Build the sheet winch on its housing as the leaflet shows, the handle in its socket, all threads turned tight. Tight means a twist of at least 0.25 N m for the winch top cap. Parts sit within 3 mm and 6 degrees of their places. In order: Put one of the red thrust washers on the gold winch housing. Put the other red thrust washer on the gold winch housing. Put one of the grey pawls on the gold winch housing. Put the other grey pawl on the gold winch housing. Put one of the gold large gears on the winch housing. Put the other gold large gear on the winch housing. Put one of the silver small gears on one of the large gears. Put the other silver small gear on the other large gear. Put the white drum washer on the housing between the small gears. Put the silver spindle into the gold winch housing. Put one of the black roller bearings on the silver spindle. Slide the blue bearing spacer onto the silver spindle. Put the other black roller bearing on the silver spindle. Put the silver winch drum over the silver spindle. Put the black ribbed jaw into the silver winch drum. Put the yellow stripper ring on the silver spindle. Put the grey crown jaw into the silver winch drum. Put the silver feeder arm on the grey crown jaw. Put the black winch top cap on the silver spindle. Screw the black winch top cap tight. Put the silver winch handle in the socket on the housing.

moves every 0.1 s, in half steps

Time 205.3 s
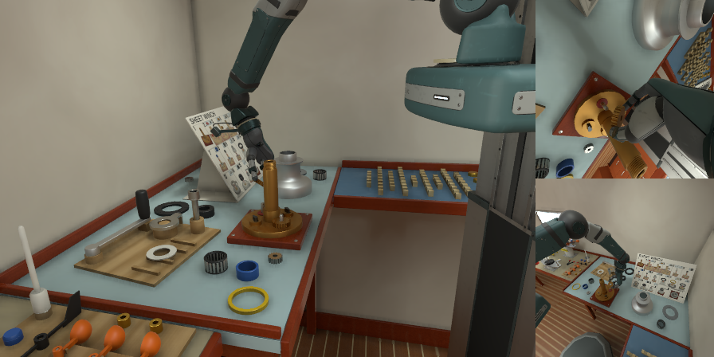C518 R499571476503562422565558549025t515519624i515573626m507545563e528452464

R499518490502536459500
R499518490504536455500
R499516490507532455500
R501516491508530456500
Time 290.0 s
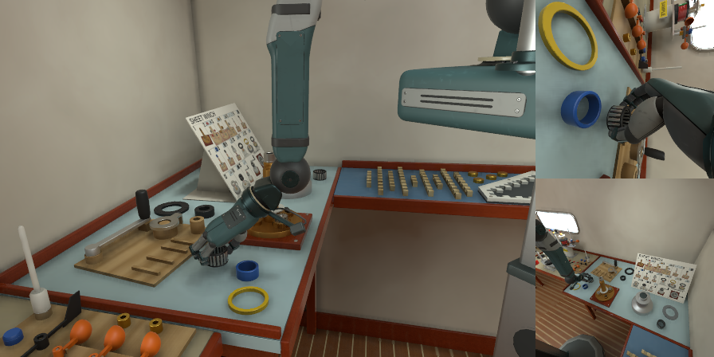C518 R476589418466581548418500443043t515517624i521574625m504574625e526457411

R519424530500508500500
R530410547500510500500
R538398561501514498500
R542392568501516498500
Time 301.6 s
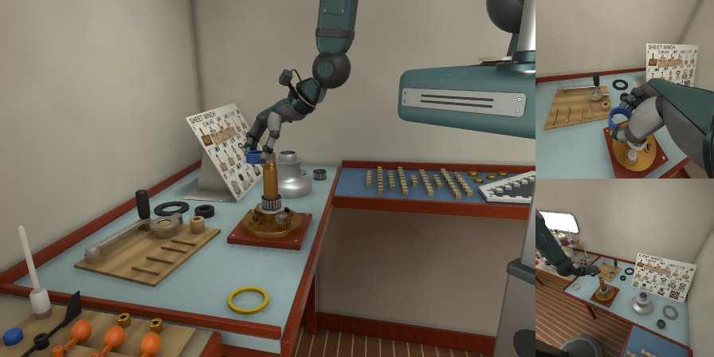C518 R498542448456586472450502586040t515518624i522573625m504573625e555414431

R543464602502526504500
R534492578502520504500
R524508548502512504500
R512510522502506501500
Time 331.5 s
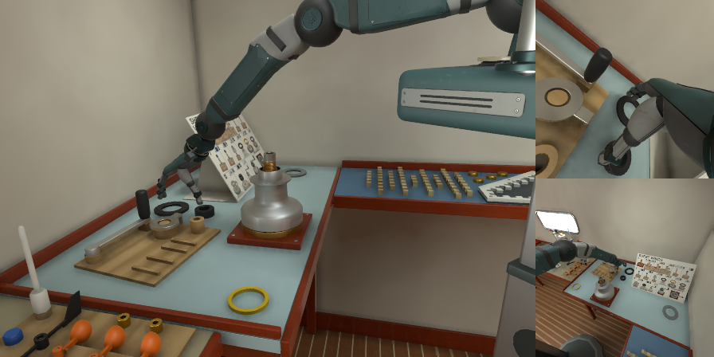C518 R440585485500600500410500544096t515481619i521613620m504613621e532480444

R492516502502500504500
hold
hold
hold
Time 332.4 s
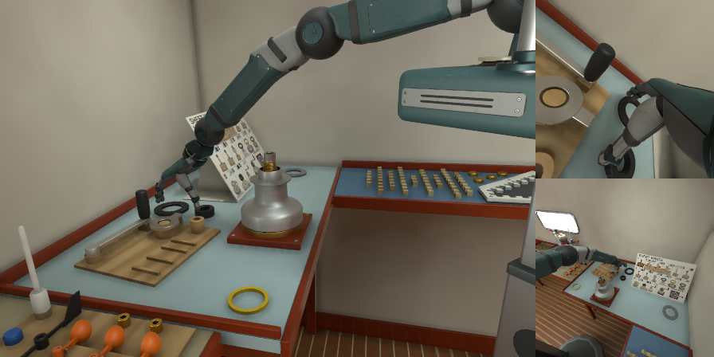C518 R439587485498600501410498543096t515481619i521613620m504613621e533484444

hold
B504500500
B517500500
B533500500
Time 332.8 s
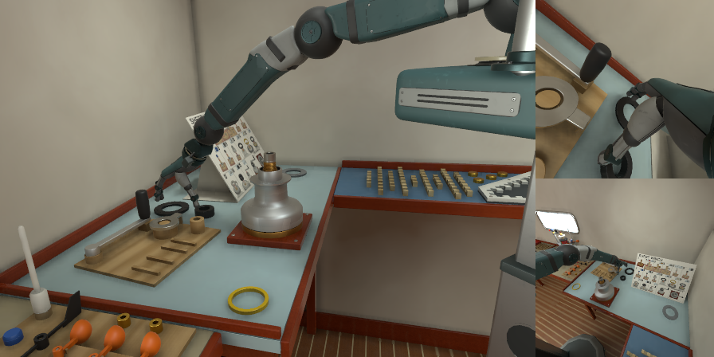C518 R437586488498600502410497543096t515481619i521613620m504613621e531484446

B544500500
B545500499
B537500499
B521500500
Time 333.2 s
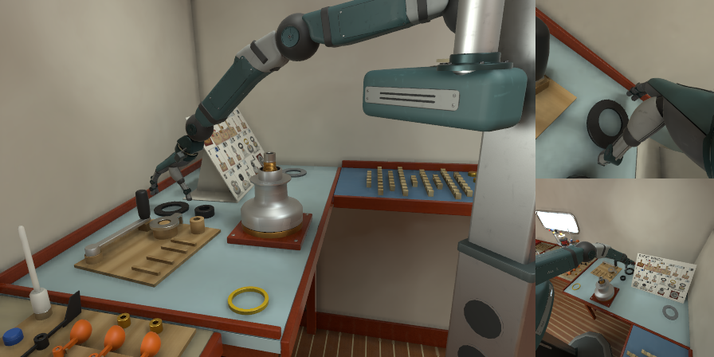C518 R429588504498600501410498544096t515481619i521613620m504613621e523484462

hold
hold
hold
hold
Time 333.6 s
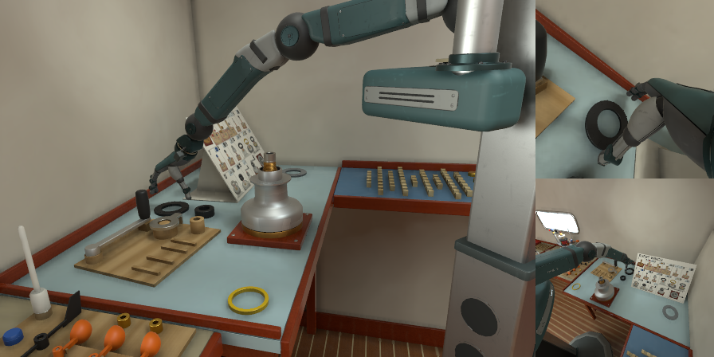C518 R429587504498600501410498543096t515481619i521613620m504613621e522484463

R499504502
R498514499
R498528499
R499538502
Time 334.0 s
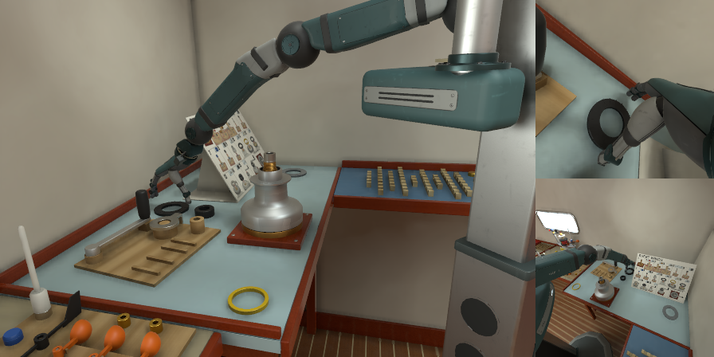C518 R428591504498600501410498543096t515481619i521613620m504613621e523488463

R499538502
R498532499
R498526499
R500514500
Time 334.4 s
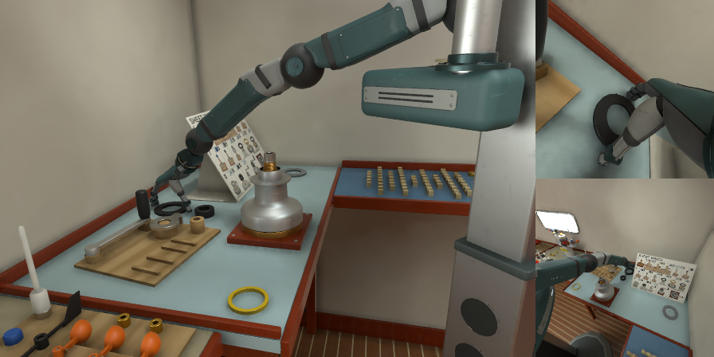C518 R428598504498600501410498543096t515481619i521613620m504613621e525499462

hold
R500500500500500500500
R500502500t500505503i500496503m500495503
hold
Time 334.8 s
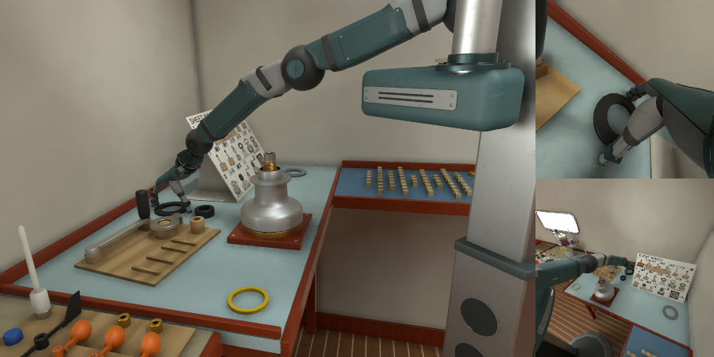C518 R428597504498600501410498543096t515482620i521612622m504613622e525501462

Rt500506503i500493503
Rt500507503i500492503m500494503
Rt500508503m500493502
Rt500508503m500493502
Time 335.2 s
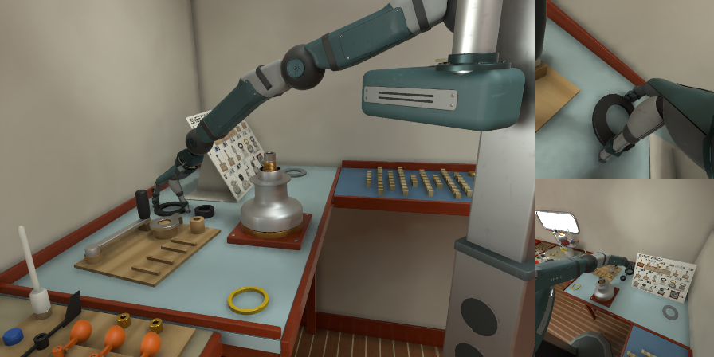C518 R428597504498600501410497543096t515485622i521604625m504610624e525500462

Ri500495500m500493501
Rt500507502i500493500
Rt500502501i500499500
hold
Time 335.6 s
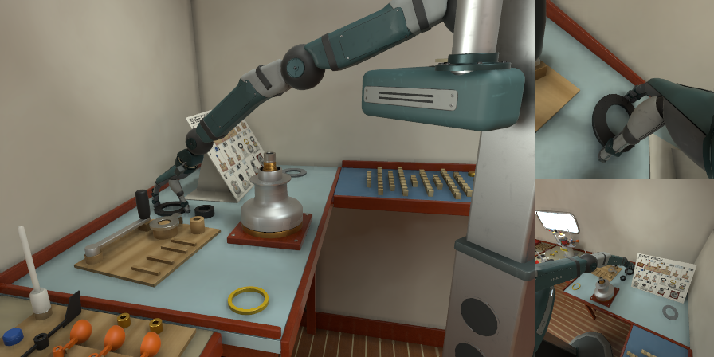C518 R428597504498600501410497543096t515485622i521602625m504608624e525500462

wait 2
Rt500507502i500495501m500499500
Rt500513504i499491502m500497501
Rt500517504i499488502m500496501
Ri499490502m500495501
Ri500490502m500495501
hold
Rt500517504i500486501m500493502
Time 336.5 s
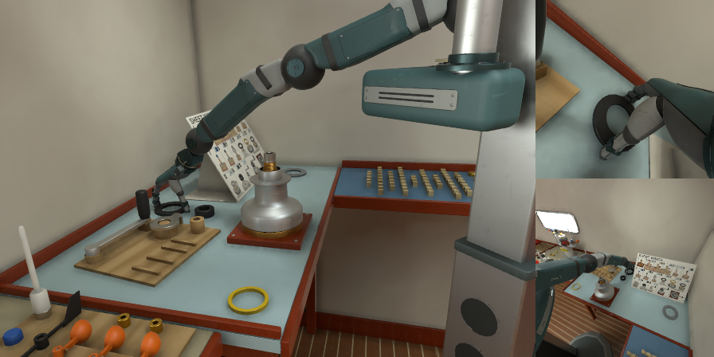C518 R428597504498600501410497543096t515488623i522601625m504607624e525500462

Rt501519505i499484502m500492502
Rt501522505i499484502
R505508496
Ri499483502
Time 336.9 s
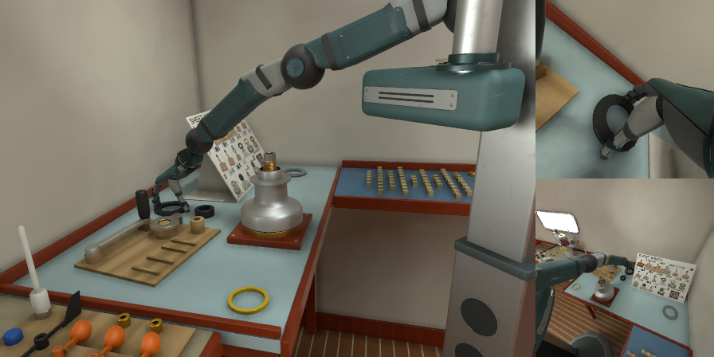C518 R428597504497600501410497543096t515489623i522601625m504604626e525500462

Ri499482502
hold
hold
R502498497
R502484497
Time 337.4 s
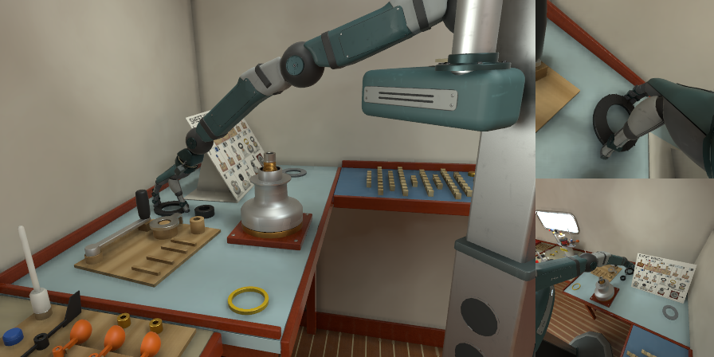C518 R428596504498600501410497543096t515489623i522601625m504602626e525498462

R501466498
R500452500t502521504i499481502m500498500
R500454500
R500464500
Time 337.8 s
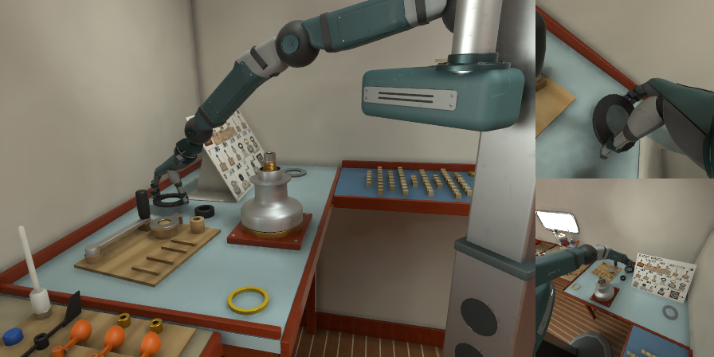C518 R428589504498600501410498543096t515489623i522600625m504601626e522487463

R500480500
hold
R503498499
hold
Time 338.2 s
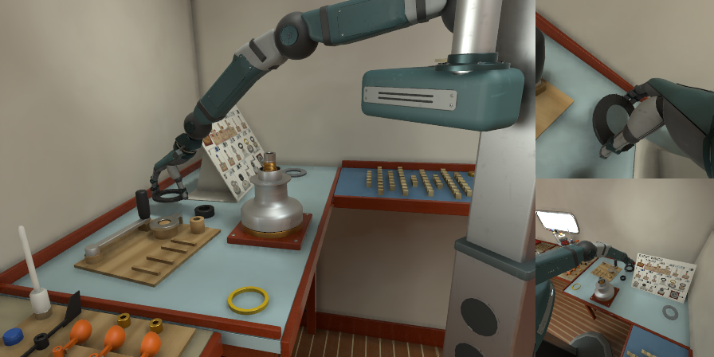C518 R428586504498600501410498543096t515489623i522600625m504601626e522483463

hold
R500500500 B499500500
B490500500
B476500499
